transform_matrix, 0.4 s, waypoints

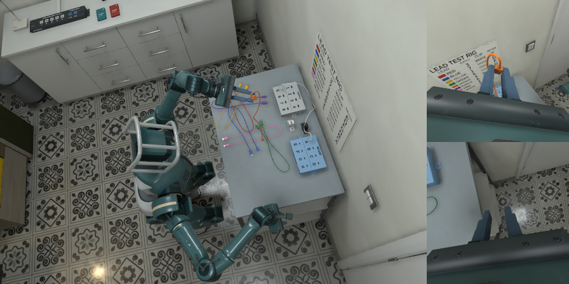R 518 -358 166, 43 1 -90, 0 -100 -1, 26. L 492 13 630, 88 -30 -37, -44 -80 -40, 15. Base. Camera 402 -608 1699, -7 41 -91, 97 -19 -16
right matrix: 0.901 -0.005 0.433 0.518 -0.010 -1.000 0.010 -0.358 0.433 -0.013 -0.901 0.166; gripper: 0.026
left matrix: 0.172 -0.443 0.880 0.492 -0.518 -0.800 -0.302 0.013 0.838 -0.404 -0.367 0.630; gripper: 0.015
base: 0.000 0.000 0.000

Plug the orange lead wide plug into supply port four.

right matrix: 0.901 -0.005 0.433 0.519 -0.010 -1.000 0.010 -0.358 0.433 -0.013 -0.901 0.165
left matrix: 0.080 -0.408 0.909 0.479 -0.616 -0.738 -0.277 0.045 0.784 -0.538 -0.311 0.653; gripper: 0.000
